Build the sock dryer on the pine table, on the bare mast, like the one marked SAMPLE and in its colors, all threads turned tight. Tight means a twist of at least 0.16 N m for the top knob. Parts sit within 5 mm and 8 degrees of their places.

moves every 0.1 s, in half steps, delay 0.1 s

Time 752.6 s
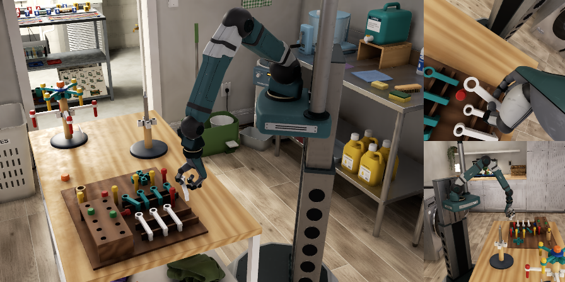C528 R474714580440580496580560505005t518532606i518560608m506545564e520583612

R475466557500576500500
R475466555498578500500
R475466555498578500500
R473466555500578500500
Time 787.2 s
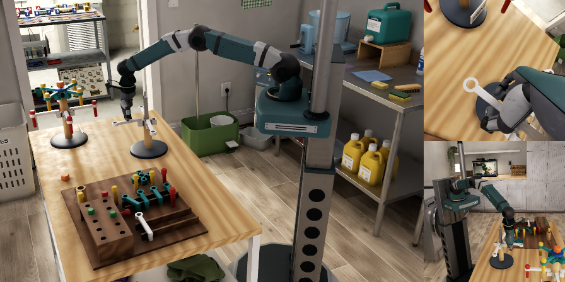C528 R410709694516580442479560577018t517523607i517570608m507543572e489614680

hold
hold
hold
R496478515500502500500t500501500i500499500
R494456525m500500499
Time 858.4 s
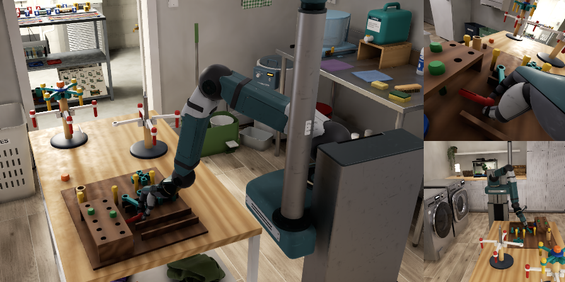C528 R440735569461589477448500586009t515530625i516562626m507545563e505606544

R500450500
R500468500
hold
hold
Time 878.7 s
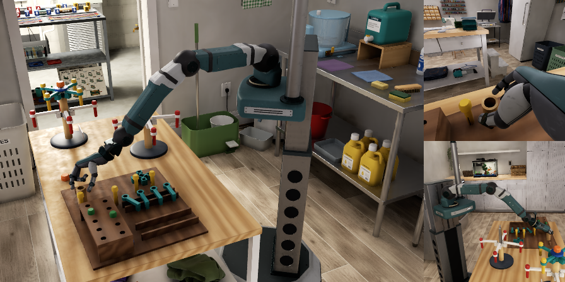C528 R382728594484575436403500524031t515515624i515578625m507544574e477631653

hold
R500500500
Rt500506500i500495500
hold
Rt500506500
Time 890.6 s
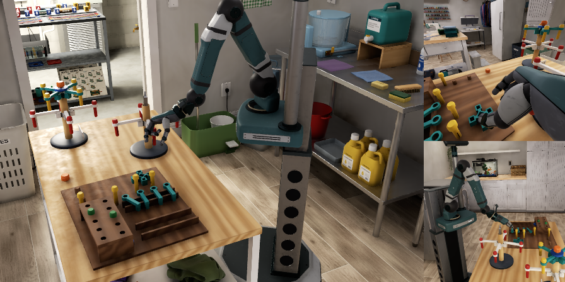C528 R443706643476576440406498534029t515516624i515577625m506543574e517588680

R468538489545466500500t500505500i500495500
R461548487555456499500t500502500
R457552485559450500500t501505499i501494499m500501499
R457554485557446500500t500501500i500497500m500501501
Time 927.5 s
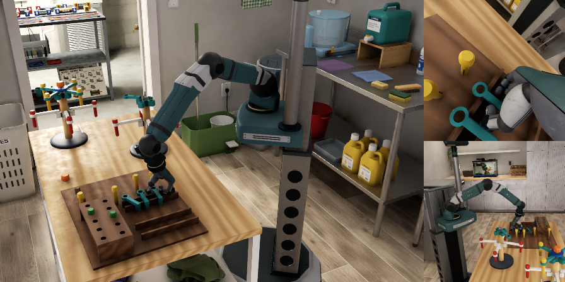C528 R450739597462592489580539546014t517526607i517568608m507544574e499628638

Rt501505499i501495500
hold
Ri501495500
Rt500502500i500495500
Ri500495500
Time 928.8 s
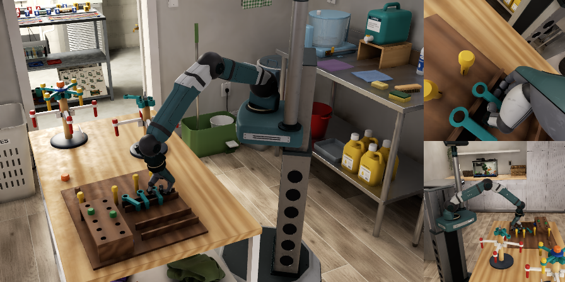C528 R450738597462592488580539546005t517532606i518559608m507544571e499627638

R505500503
R527498514
R549498526
R560498532
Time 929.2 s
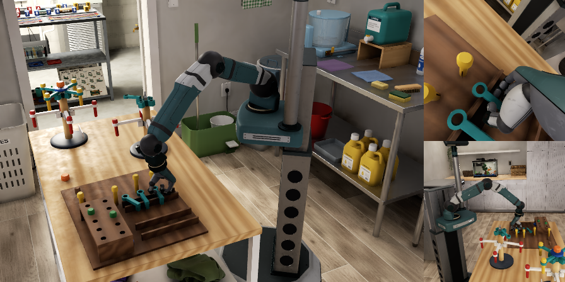C528 R453738599462592489580539546005t517532606i518559608m507544570e501623639

R558500532502500500500
R536500520
R512500508
Ri500499500
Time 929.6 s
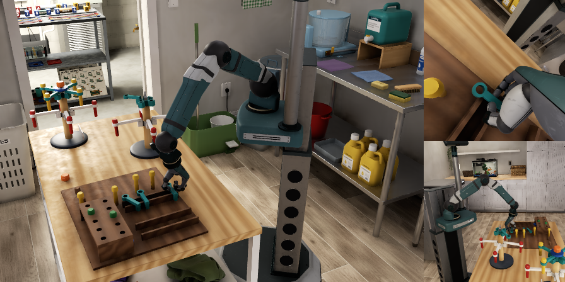C528 R463738604462592489580539546005t517532606i518559609m507544570e505618640

Rt500499500i500501500
R500500500t500496500i500503500
Rt499494500i499505499
Rt499493501i499508499m500500502
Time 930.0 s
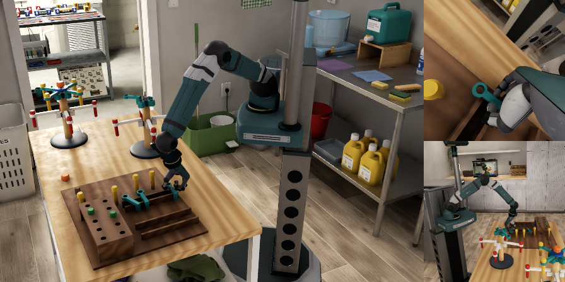C528 R463738604462592489580539546008t517529606i518561609m507544570e504618640

Rt500498500m500500503
Ri500503500
R500500500498500502500m500500502
R500500500493500507500
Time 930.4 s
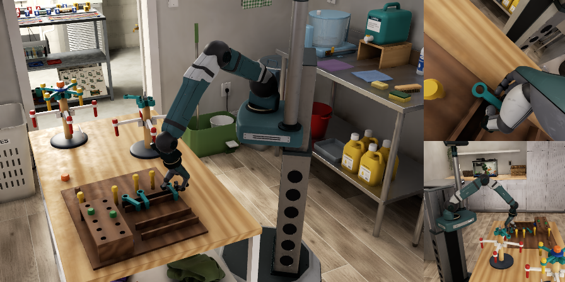C528 R463738604462592489580539546015t517526606i517568608m507544573e504618640

R500498502488500512500
R500496502482498515500
R500498502481498518500
R502498502481498518500
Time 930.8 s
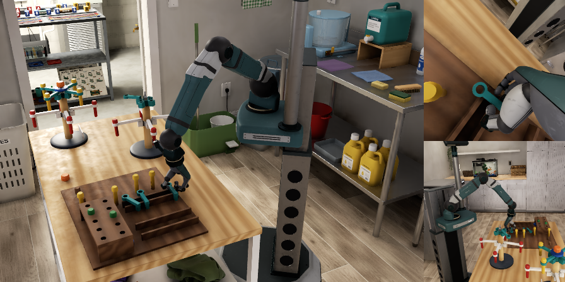C528 R462738603454586480576550542015t517526606i517568608m507544574e507612643

R502498502484500515500
R500498502491500508500
hold
hold
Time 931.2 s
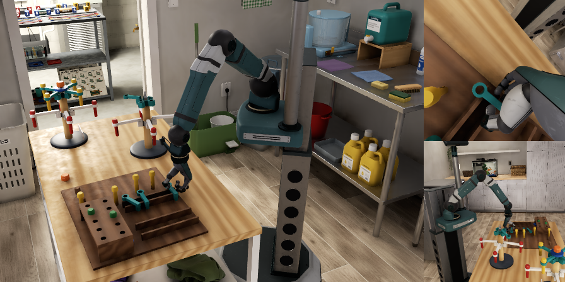C528 R462738603447580472571560537015t517526606i517568608m507544574e509609645

R500500500500500500500
hold
R500502502500496500500
R501504504500494500500
hold
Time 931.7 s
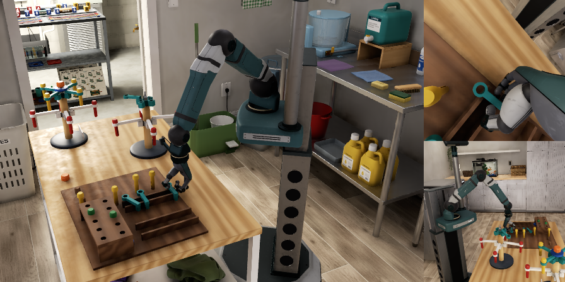C528 R462738604447580471570560539015t517526606i517568608m507544574e508609645

hold
hold
Rt500505500i500495500
hold
Ri500495500
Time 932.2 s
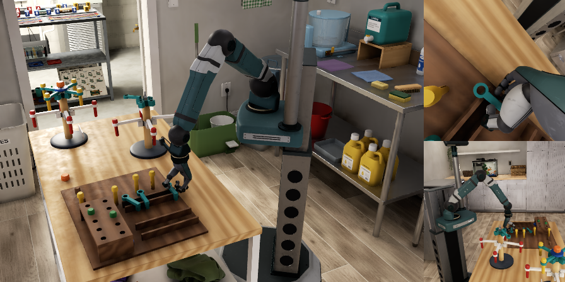C528 R462738604448580471570560539010t517529606i518564608m507544574e508609645

Ri500495500
Rt500501500i500495500
Rt501502500i501495500
Rt500499500i500499499
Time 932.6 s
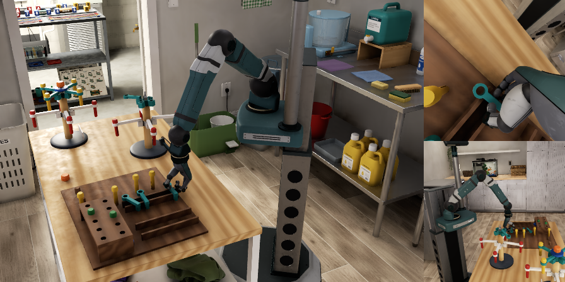C528 R462738604448580471570560539005t517531606i518559608m507544574e508609645

Rt500502499i500498498m500500498
Rm500500497
Rt500504499i500497499m500500497
Rt500503499m500500497
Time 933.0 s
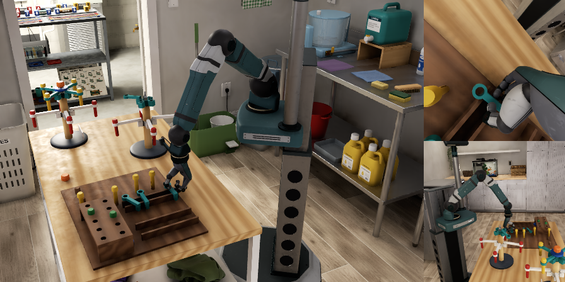C528 R462738604448580471570560539005t518532606i518559608m507544571e508609645

Ri501496498m500500497
Rm500500497
R500488500m500500497
R500466500
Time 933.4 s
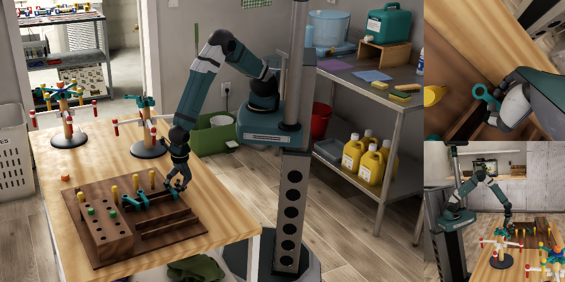C528 R462737604448580471570560539004t518532607i518559608m507544567e509609645

R498442511500508500500m500500497
R495430529500520500500
R489430553500540500500
R484432580502562498500
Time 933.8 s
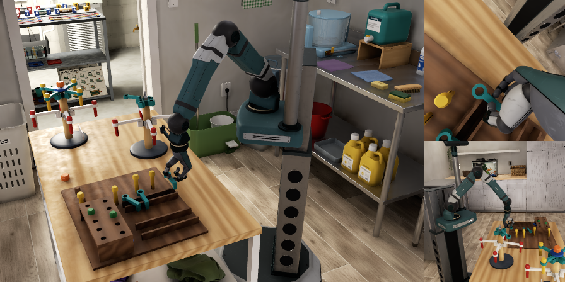C528 R461724610444580479575560528004t518532607i518559608m507544565e513600652

R480434595502576498500
R477436599502580498500
R477438599504582497500
R476440596504582497500
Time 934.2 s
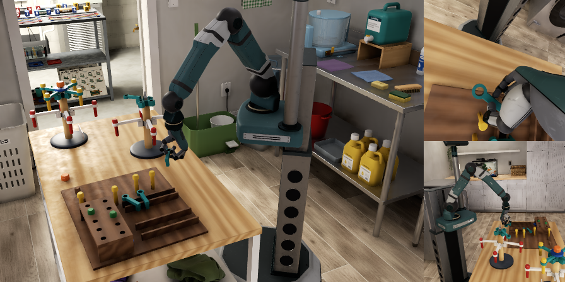C528 R457710631442581513579559485004t518532607i518559608m507544564e516592665

R476440594502582500500
R476440594502582500500
R476442594504580497500
R473442592504580497500
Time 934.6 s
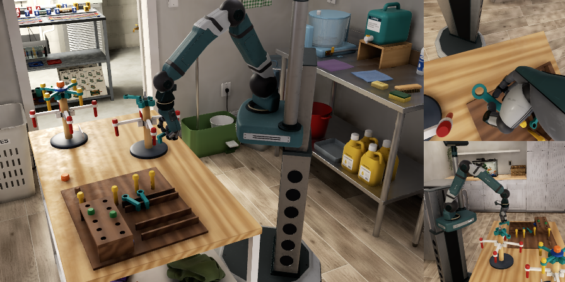C528 R452698653460580544558559444004t518532607i518559608m507544564e519588676

R473444590504582499500
R473442590502582500500
R473444590502580500500
R473448590504578499500
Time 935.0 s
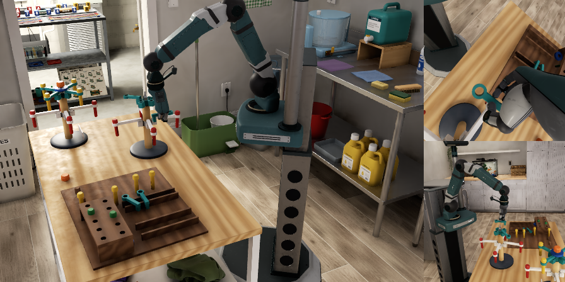C528 R448686673493580560517560422004t518532607i518559608m507544564e519586684

R475452588504576497500
R476456583504572497500
R478468573502564500500
R484484558502550500500
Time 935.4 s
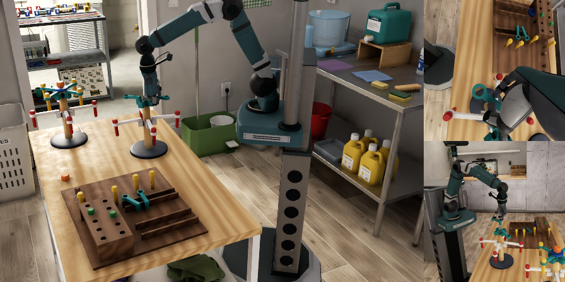C528 R444677690525578557477562425004t518532607i518559608m507544564e517587690

R490496536502532500500
hold
hold
hold
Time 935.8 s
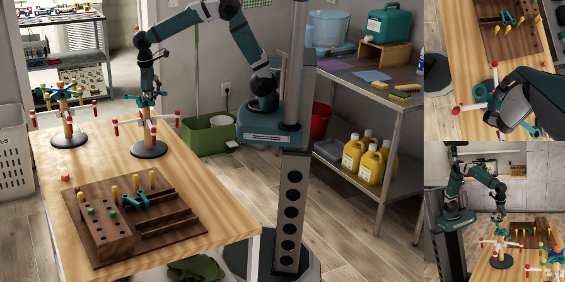C528 R443676695533578553467563430004t518532607i518559608m507544564e516587692

R500500500
R500506502
R500516502500500502500
R500522500
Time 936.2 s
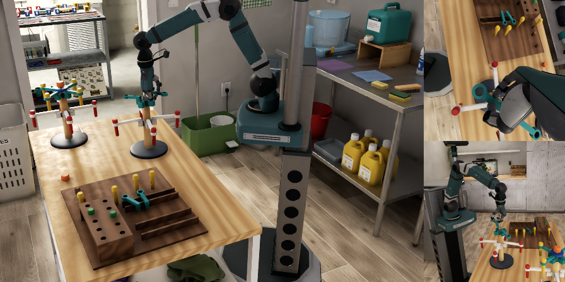C528 R443678695533578553467562429004t518532607i518559608m507544564e515587692

R500522500
R498514500
R500506500
R500502500
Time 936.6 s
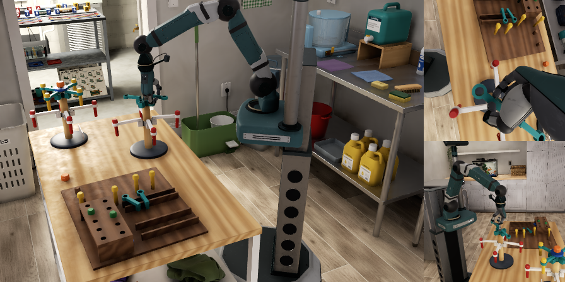C528 R443681695533578553466562429004t518532607i518559608m507544564e514588692

hold
hold
R500508500t500501498i500497499
R500514500m500500501
R500518498t500500499i500498499m500500502
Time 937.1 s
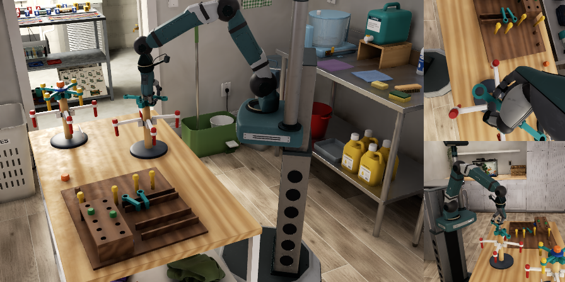C528 R443683695532578553466562429004t518532606i518559608m507544565e514588692

R500516498m500500503
R500510500m500500503
Rm500500503
hold
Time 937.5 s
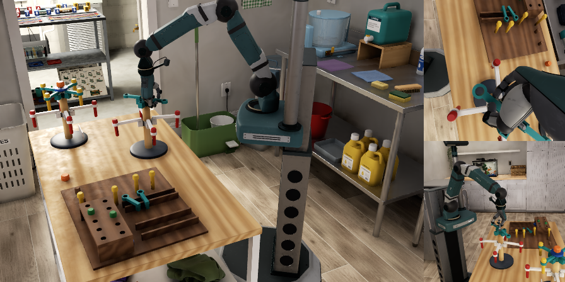C528 R443685695533578553466562429005t518532606i518559608m507544568e513589691

Rm499500502
Ri500499500m500500501
Rm500500499
Rt500499500i500501500
Rt500496500i500503499
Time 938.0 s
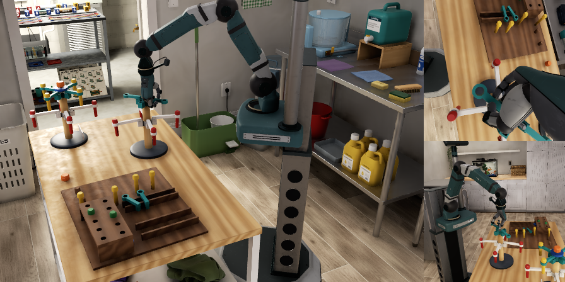C528 R443685695532578553466562429005t518532606i518559608m507544569e513589691

Rt499494500i499506499
Rt499493500i499510500m500500503
Rm500500504
Rm500500504
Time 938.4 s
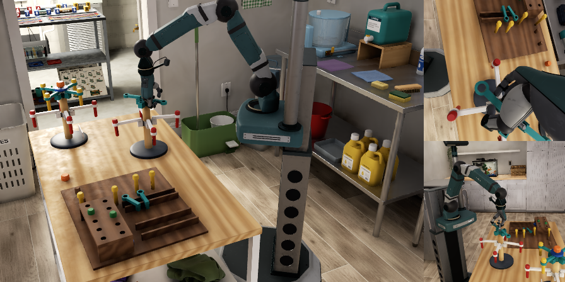C528 R443685695532578553466562429016t517525606i517568608m507543570e513589691

Rm500500503
hold
hold
R493482485500496500500t500501500i500499499
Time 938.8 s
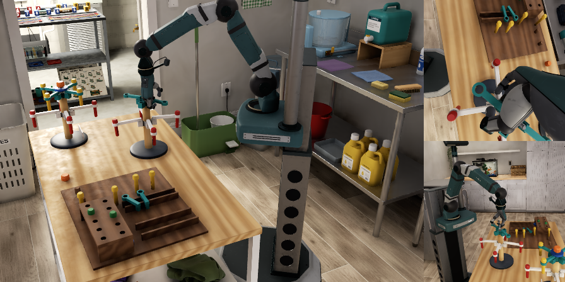C528 R443685695532578553466562429019t517523606i517570608m507543574e513589691

R486468466500486500500m500500499
R491484439500464498500i500499500m499500500
R500516417499442496500m500500499
R504538404497428494500m500500499
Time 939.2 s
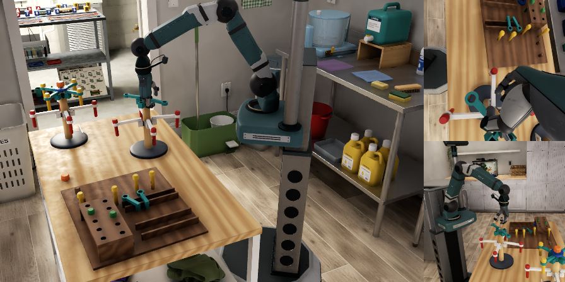C528 R441683683520578559485562423017t517524606i517569607m506543573e512589687

R507546403497424492500t500502500i500498500m500500501
R508548405497424492500t500501500i500499500m500500501
R508550407497426492500m500500499
R508550407497426492500i500499500m500501500
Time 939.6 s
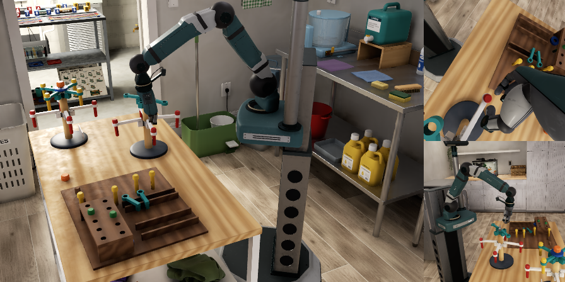C528 R441693663490579560531560426015t517525606i517568607m506543573e508593677

R508550405495424493500m500500499
R506550406495424493500i500500501m500500501
R506550406495426493500t500501500i500500501
R504552404494424491500i500499500
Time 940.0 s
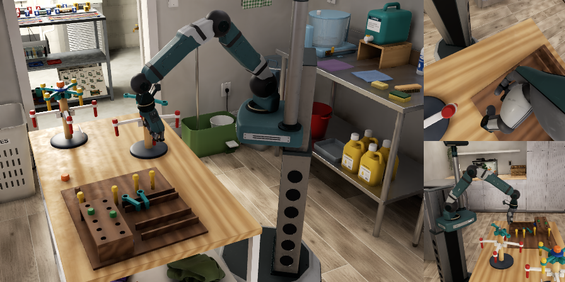C528 R442703642465582545569555453015t517526606i517568608m506544574e504599666

R503552402494424491500i500500499
R503554400494424489500
R503554400494426489500
R501556400494426489500
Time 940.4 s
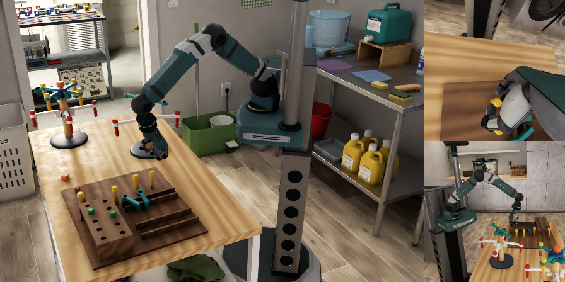C528 R442715619454587519588547495014t517526606i517568607m506544574e500610653

R499556401494430489500
R497556403494434489500
R497554411494440489500
R494548432494454491500
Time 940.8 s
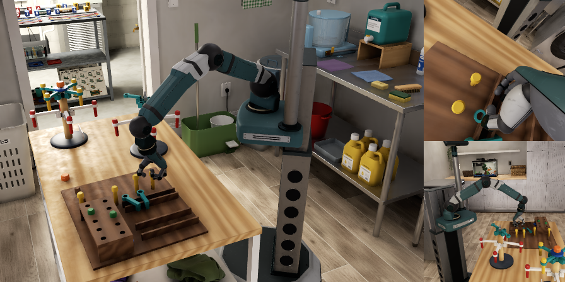C528 R442727598459591494584540536014t517526606i517568607m506544574e497626641

R492540457497472494500
R494524479498486498500
hold
hold
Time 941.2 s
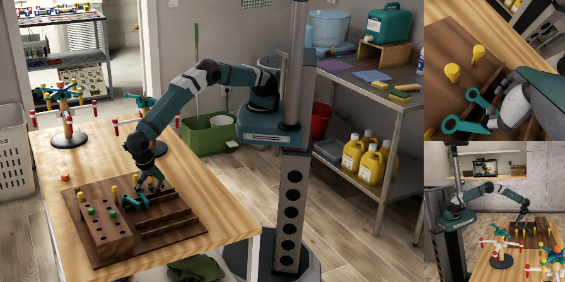C528 R441733591463592488580538546014t517526606i517568607m506544574e496633637

hold
hold
hold
R492512499
R486526498
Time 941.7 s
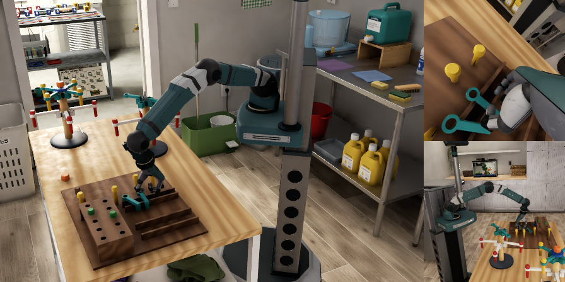C528 R441732591463592488580539546014t517526606i517568607m506544574e496634637

R485532497500502500500
R489526496
R496516499
hold
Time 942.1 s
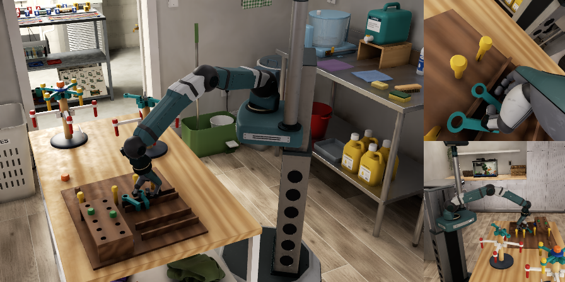C528 R438738591463592488580539545014t517526606i517568607m506544574e494640636

R500500500
hold
Rt501505500i501495500
hold
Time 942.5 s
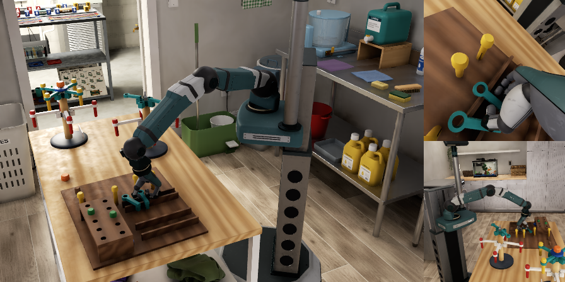C528 R438739591463592488580539545013t517527606i517567607m506544574e494640636

Ri500495500
Ri500495500
Rt500501500i500495500
Rt500502500i501495500
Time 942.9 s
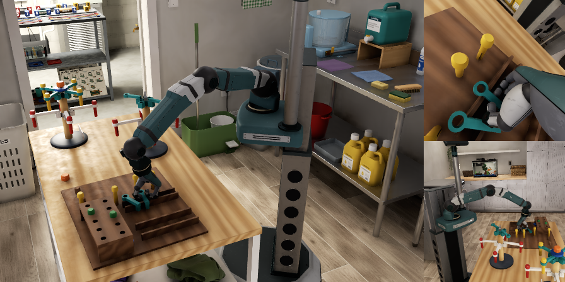C528 R438739591462592488580539545006t518531606i518560608m506544574e494640636

Rt500499500i500500499
Ri500500499m500500499
Rt500502499i500498499m500500498
Rm500500497
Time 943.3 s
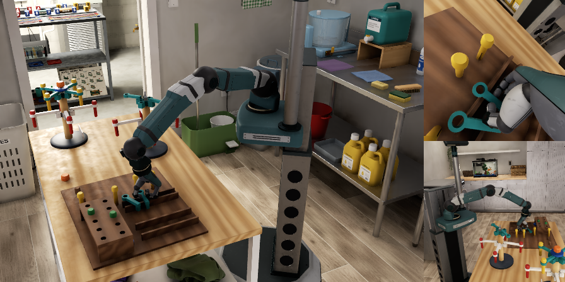C528 R438739591462592488580539545006t518531606i518560607m506544573e494640636

hold
Rt500501500
hold
R505500503
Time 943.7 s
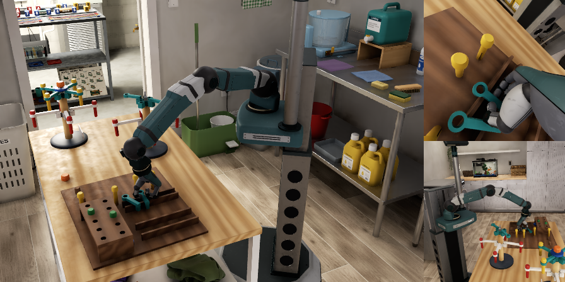C528 R438739591462592488580539545005t518532606i518560608m506544571e494640636

R527498514
R554498529
R581498543502500502500
R594498553
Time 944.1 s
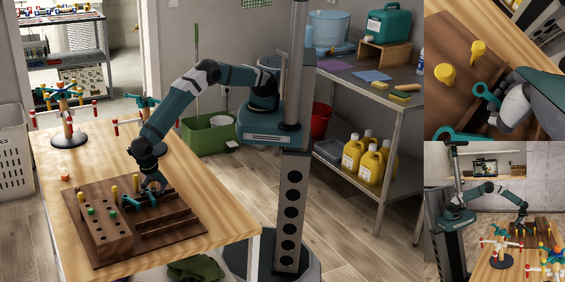C528 R448738596462592488580539546005t518532607i518560608m506544571e498629638

R588500548
R568502539
R536502522
R512500508i500499499
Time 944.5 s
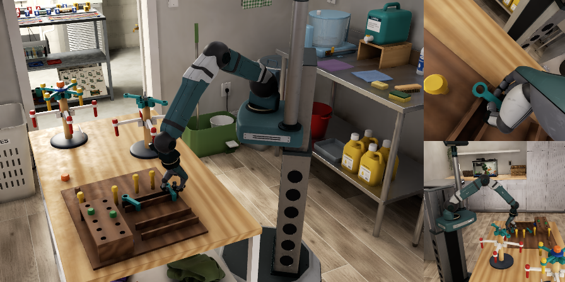C528 R463738604461591489580540546004t518532607i518560608m506544571e504618640

Ri500499500
Rt500499500i500501500
Rt500496500i500503500
Rt500494501i500505500
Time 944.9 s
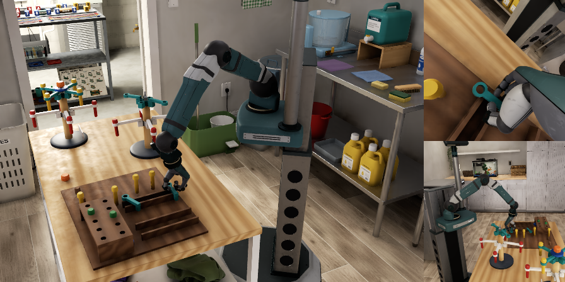C528 R463738604462592489580539546007t518531607i518561608m506544571e504618640

Rt499494500i499507500m500500502
Rt499498500
R500500500500500500500m500500503
Rt500501500
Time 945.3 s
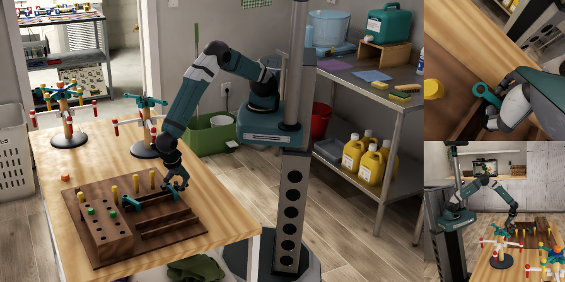C528 R463739604462592489580539546015t517526607i517568608m506544573e504618640

R500498500493500505500
R500498502486500513500
R503498504482498515500i500499500
R502498502481498518500
